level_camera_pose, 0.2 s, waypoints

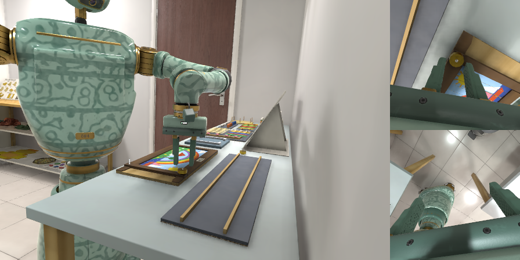R -508 -84 302, 0 100 0, -88 0 -48, 110. L -21 186 609, 0 100 0, -99 0 11, 31. Base. Camera 240, 1 16 99, 100 -5 0
R373479326500600500412500452110 L495546402500600500401500511031 B500500500

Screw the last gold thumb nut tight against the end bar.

L501541410500600500404500474031
